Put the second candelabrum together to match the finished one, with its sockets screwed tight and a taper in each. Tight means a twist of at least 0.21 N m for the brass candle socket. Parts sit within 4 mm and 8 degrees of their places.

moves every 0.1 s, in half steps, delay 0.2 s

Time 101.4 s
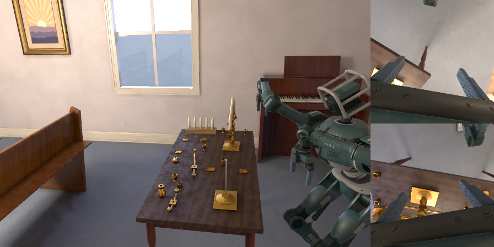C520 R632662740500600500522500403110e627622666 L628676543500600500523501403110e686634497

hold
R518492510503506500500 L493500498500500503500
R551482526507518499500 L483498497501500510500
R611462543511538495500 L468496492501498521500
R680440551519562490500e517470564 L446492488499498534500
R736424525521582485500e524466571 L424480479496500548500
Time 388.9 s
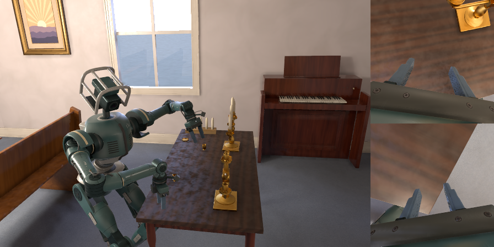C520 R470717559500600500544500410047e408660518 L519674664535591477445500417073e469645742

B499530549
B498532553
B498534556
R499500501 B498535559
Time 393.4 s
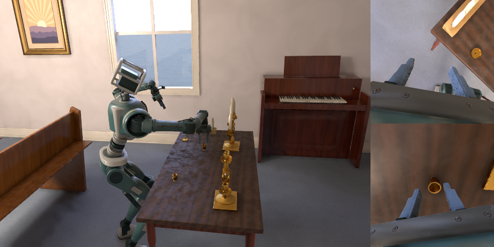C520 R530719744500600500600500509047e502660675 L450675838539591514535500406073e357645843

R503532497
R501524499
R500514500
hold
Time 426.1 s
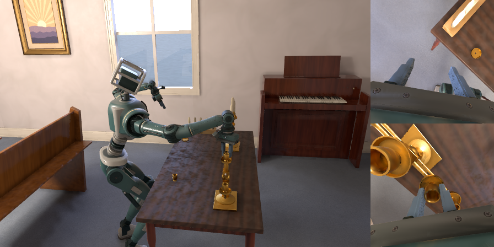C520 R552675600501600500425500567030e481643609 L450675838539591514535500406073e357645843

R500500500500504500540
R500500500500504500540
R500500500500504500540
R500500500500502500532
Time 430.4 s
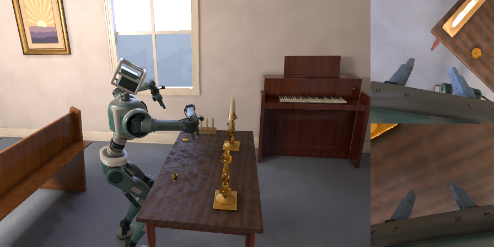C520 R514706744518598493466499406073e503655676 L450675838539591515535500406073e357645843

R466526600501462496500
R465526598501464496500
R466528597501464496500
R467530596501464496500
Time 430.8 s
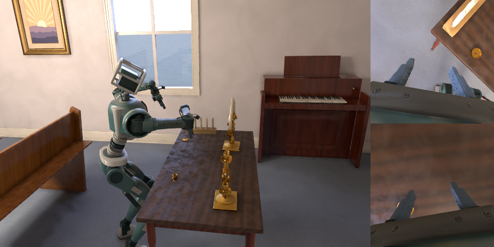C520 R506712766522598498495500400073e497657695 L450675838539591515535500406073e357645843

R469534589501464496500
R473536576501466496500
R484534549501474499500
R493528524501484499500
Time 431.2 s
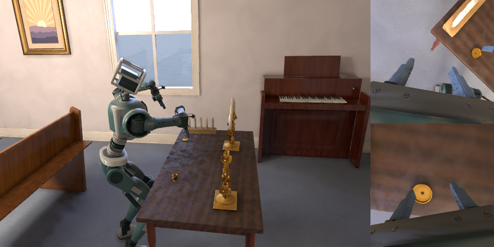C520 R499720788524597506525499403073e487660710 L450675838539591514535500406073e357645843

R500516508501492499500
hold
hold
hold
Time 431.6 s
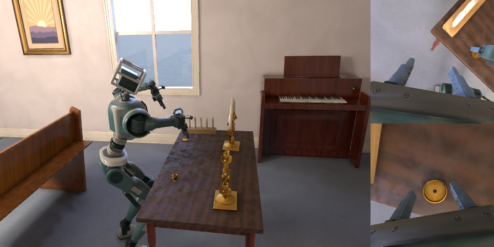C520 R498724791524597508533500405073e485662713 L450675838539591514535500406073e357645843

hold
R494510494
R490522490500498500500
R492528491
R493526496501498501500
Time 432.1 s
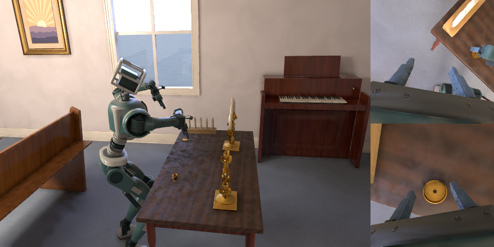C520 R497726790524597508533500405073e485663712 L450675838539591514535500406073e357645843

R496516499
hold
hold
R500500500500500500460
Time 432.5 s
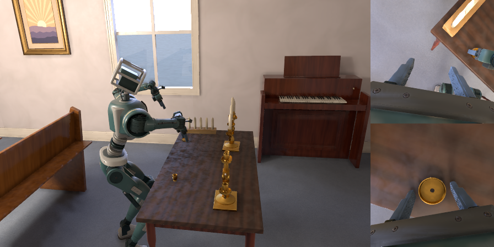C520 R496730789524597509534500406073e485665711 L450675838539591514535500406073e357645843

R500500500500500500460
R500500500500500500460
R500500500500500500460
R500500500500500500460
R500500500500500500490
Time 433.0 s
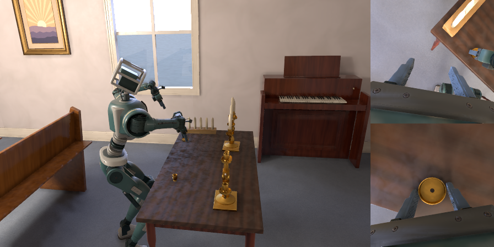C520 R496730789524597509534500406055e485665711 L450675838539591514535500406073e357645843

R500500500500500500490
R500500500499500499490
hold
R500500500500500500500
R501498499
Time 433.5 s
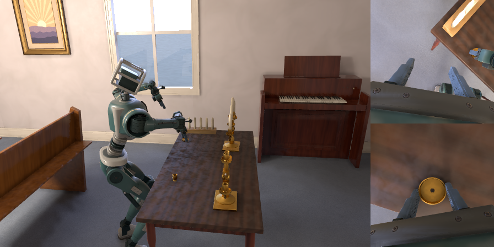C520 R496730789524597509534500406055e485665711 L450675838539591514535500406073e357645843

R503488497
R504476490500498500500
R512466463500494500500e532490461
R524462438500492500500
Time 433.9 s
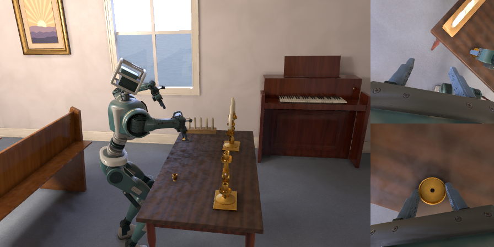C520 R496727788524597509535500406055e487664710 L450675838539591514535500406073e357645843

R531458420500490500500
R531456414500488500500
R532454413499488501500
R532454413499488501500
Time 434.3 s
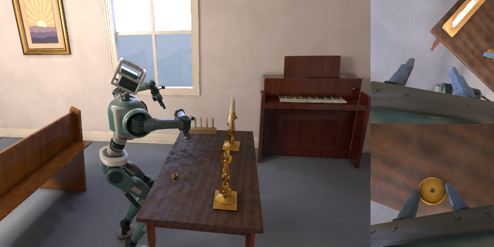C520 R502718772524596512542501409055e497660692 L450675838539591514535500406073e357645843

R532454413497486500500
R531454411497486500500
R531454411499488501500
R532454413499488501500
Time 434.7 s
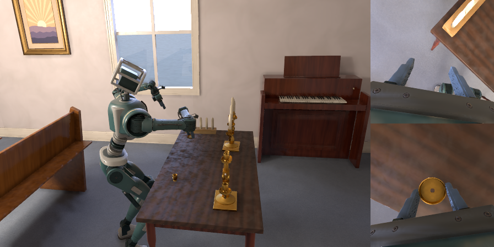C520 R509708753523596513551500414055e503654672 L450675838539591514535500406073e357645843

R532454413500488500500
R532454413500488500500
R532454413499488501500
R531454414499488501500
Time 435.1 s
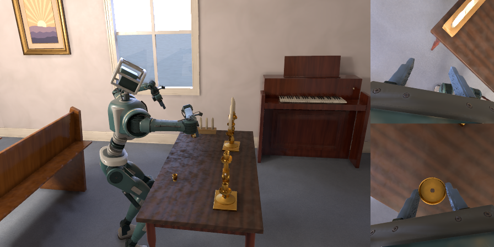C520 R516696731521596516559500419055e503650651 L450675838539591514535500406073e357645843

R531454414499486501500
R531454414500486500500
R531454414500488500500
R531454414497488500500
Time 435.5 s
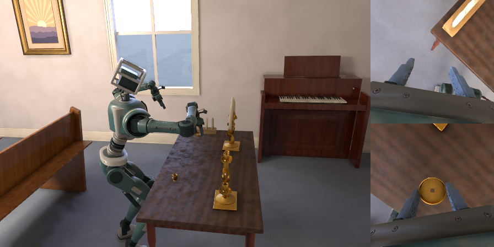C520 R523686712520596518567500426055e497647633 L450675838539591514535500406073e357645843

R531454414499488501500
R531456414499488501500e465482447
R528458423500490500500
R524464435500492500500
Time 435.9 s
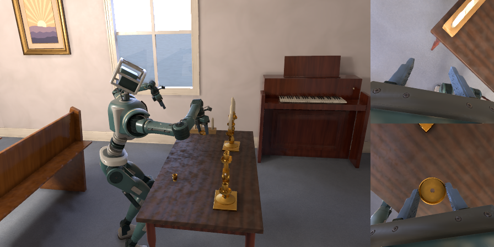C520 R529677695518597519573500432055e490644619 L450675838539591514535500406073e357645843

R519474448500492500500
R513480462500494500500
R507488479
hold
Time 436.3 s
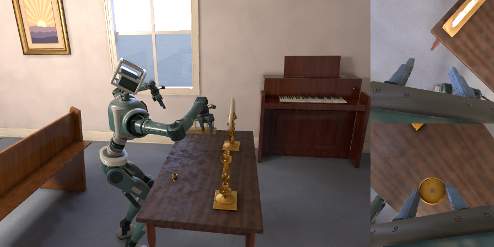C520 R533671683517596521577500436055e485643613 L450675838539591514535500406073e357645843

hold
hold
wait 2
B500497497
B501493490
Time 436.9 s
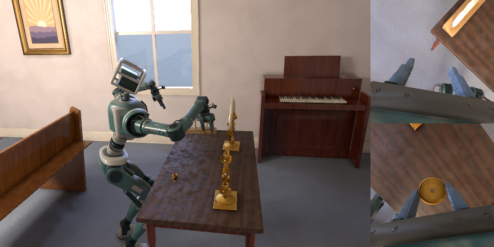C520 R533671683517596520577500436055e485643613 L450675838539591514535500406073e357645843

B501488483
R501500499500500500500 B502483477
B502478472
B502474466
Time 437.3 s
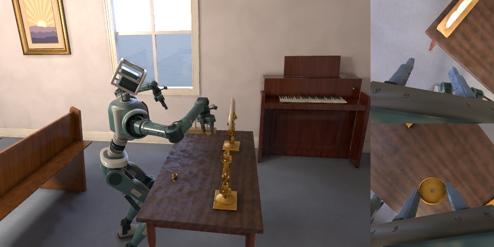C520 R534671672518596519574500433055e482643605 L458675831540591512530500405073e365645840

B503471461
B503468458
B503466455
B502465453
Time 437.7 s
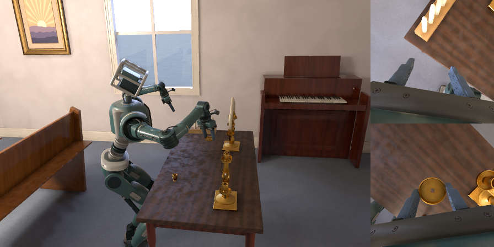C520 R533671644520596517566500425055e474642584 L476675811541591508519500402073e386645831

B502464451
R500500500 B503464451
B503465452
B503466455
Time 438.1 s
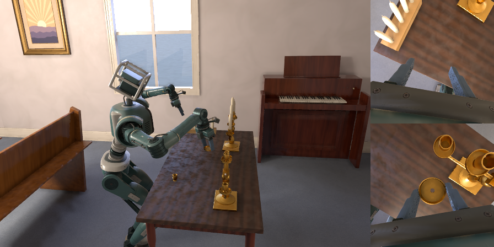C520 R527671606523596514552500415055e461642559 L498675780542591501503500400073e410645816

B503467457
B502470461
B502474465
B502478470
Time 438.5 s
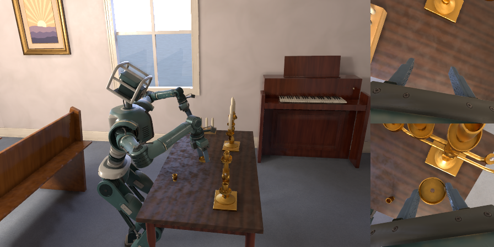C520 R518671577524596511541500409055e445643538 L512675753542591496490500401073e429645800

B502482475
B501487482
B501492489
B501496495
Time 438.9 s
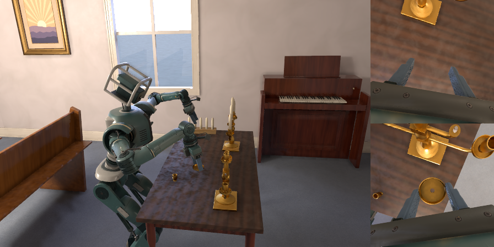C520 R512671563525596509535500406055e435643527 L517674739541591493483500401073e439645790

hold
hold
hold
hold
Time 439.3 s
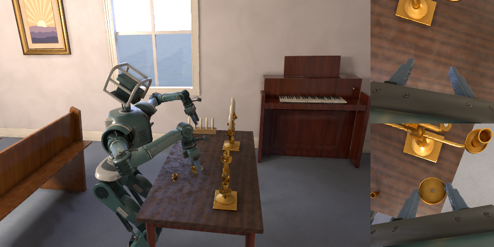C520 R511671561525596509534500406055e434643526 L518675737541591493482500402073e440645788

hold
R511500497
R528500495
R552502491
R572500488
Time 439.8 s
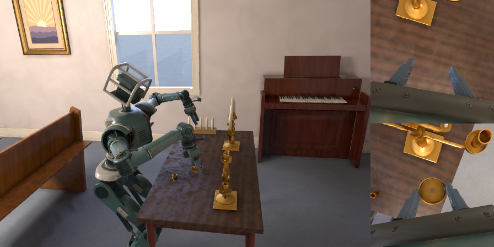C520 R513671561525596509534500406055e436642527 L518674737541591492482500402073e440645788

R581500486500500500500
R579500487
R560500490
R537500495
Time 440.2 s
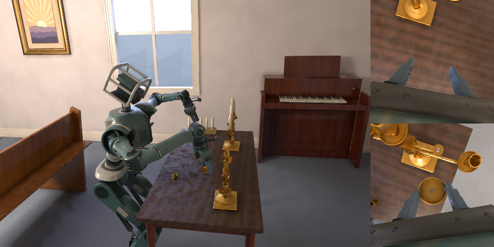C520 R528671558524597509534500406055e449642533 L518675737541591493483500402073e440645788

R517498497
hold
hold
R500500500
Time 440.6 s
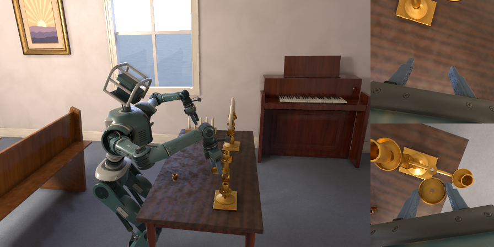C520 R535671556525597509534500406055e453641535 L518675737541591493482500402073e440645788

hold
R510502502
R521504505
R537508509
R547510511
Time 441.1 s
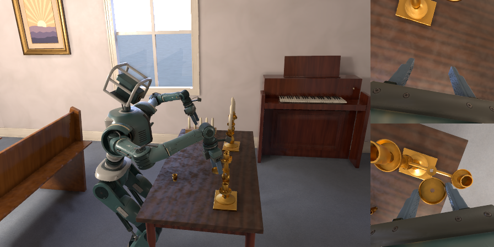C520 R537671557525597509534500406055e455641537 L518674737541591492482500402073e440645788

R538514508
R521514505
R508508500
hold
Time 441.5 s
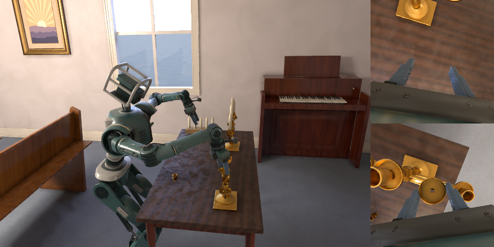C520 R545674558524597509534500406055e461641542 L518675737541591492482500402073e440645788

hold
R499500501
hold
hold
R501502501
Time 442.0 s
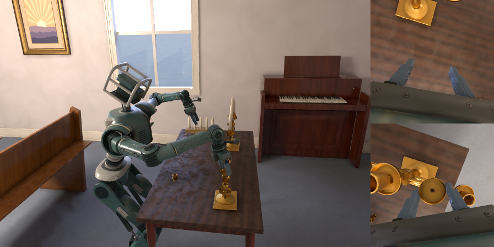C520 R545675558525597509534500406055e461642542 L518675737541591492482500402073e440645788

R501506501
R499508501
R499508501
R500510500
R500510500
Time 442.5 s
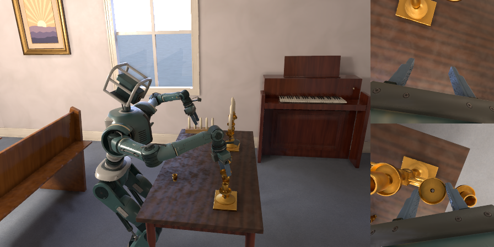C520 R545676559525597509534500406055e461642542 L518675737541591492482500402073e440645788

R500508500
R500504500
hold
hold
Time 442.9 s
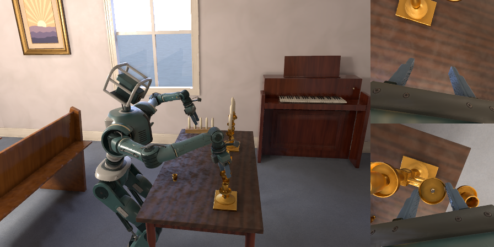C520 R545678559525596509534500406055e461643541 L518675737541591492482500402073e440645788

R500502500500500500519
hold
hold
hold
hold
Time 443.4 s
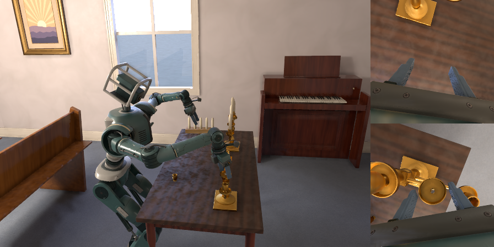C520 R545678559525596509534500406074e461643541 L518675737541591492482500402073e440645788

hold
R494496497500498503500
R482490493500494503500
R461484491499486501500
R435478490499478504500
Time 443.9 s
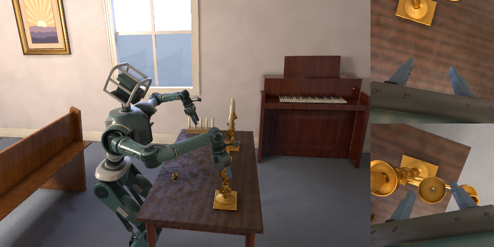C520 R544677558523597509536500407074e460643541 L518675737541591492482500402073e440645788

R424484504497470506500
R422500528497466506500
R428520553497466508500
R437536573497466508500e485508490
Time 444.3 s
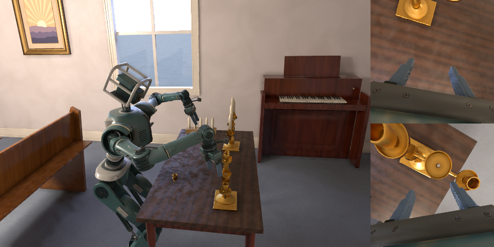C520 R526675562518598512557499418074e450643533 L518675737541591492482500402073e440645788

R444546583497466506500e492510494
R445548581497466506500
R446548583496466507500
R448546584494468506500
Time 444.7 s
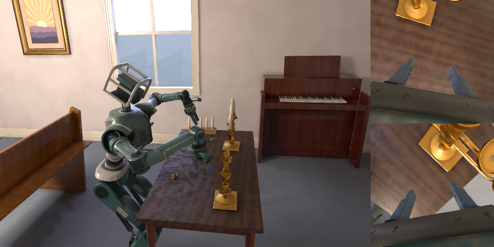C520 R514685579510599512576500435074e448646532 L518675737541591492482500402073e440645788

R448546581496468504500
R445548581496468504500
R448546581496468504500
R448546581496468504500
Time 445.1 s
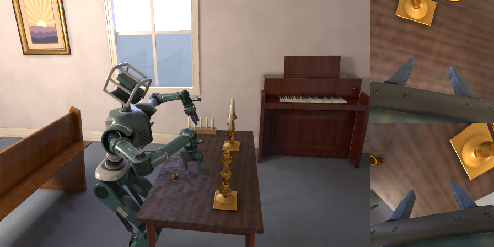C520 R504694595505599510588500453074e452649535 L518674737541591493482500402073e440645788

R448546581494468503500
R448546581496466501500e546512542
R449546580496466501500e547512546
R449544580494468500500e551522559
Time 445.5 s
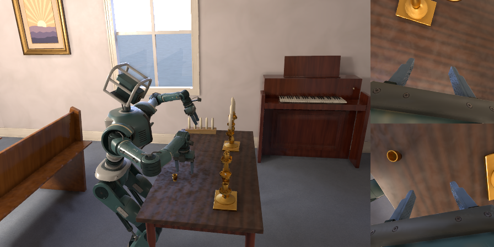C520 R491705616501600506598500480074e462653542 L518675737541591493482500402073e440645788

R452542577494470500500
R455540571496472501500
R462534559496476501500
R472524541497484500500
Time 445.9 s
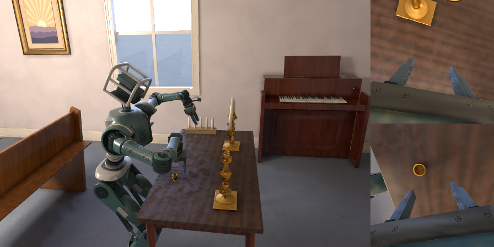C520 R482714631500600502600500500074e473658556 L518675737541591493482500402073e440644788

R484514524500490500500
R494504511500496500500
R499500501
hold
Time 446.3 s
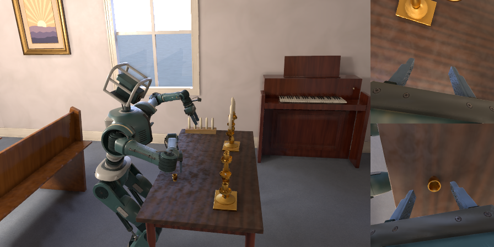C520 R478717637500600500600500509074e476660562 L518675737541591493482500402073e440644788

hold
R504510499500500500474
R507520499
R507530499
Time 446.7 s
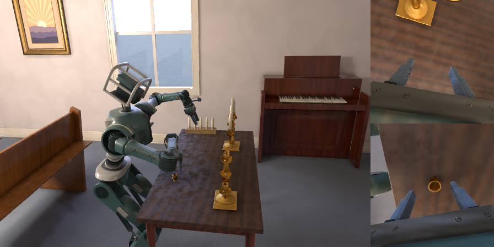C520 R478719637499600500600501509064e476661562 L518675737541591492482500402073e440644788

R506536500
R503532500501500499500
R500522500
R500512500
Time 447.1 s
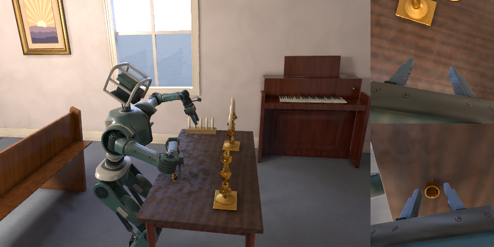C520 R479725636500600500600500509048e475664562 L518675737541591492482500402073e440644788

hold
hold
hold
R500498500500500500460
R500500500500500500460
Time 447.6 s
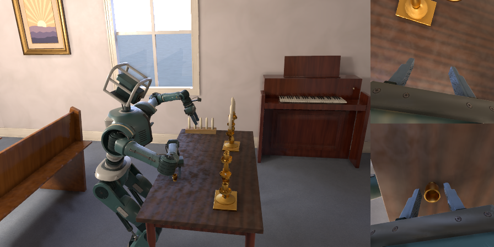C520 R479727636500600500600500509048e475665562 L518675737541591492482500402073e440644788

R500500500500500500460
R500500500500500500464
hold
hold
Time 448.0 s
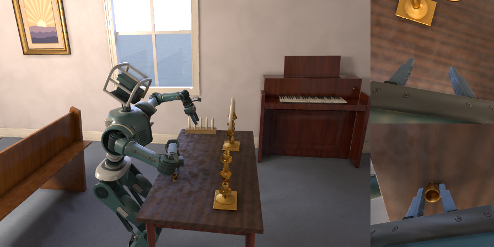C520 R479727636500600500600500509030e475665562 L518675737541591492482500402073e440644788

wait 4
R501492501
R500480500500498500500
R503458494500494500500
R509432486500488500500
R519420471499484501500
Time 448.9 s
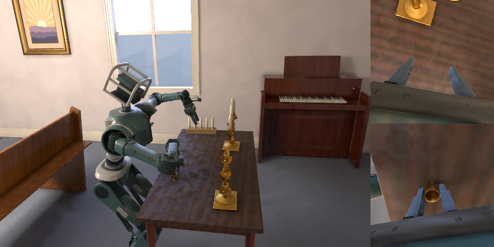C520 R480722636500600500599500511030e475663562 L518675737541591492482500402073e440644788

R532424452499480501500
R541432438499476501500
R545440431500474500500
R545442429500474500500
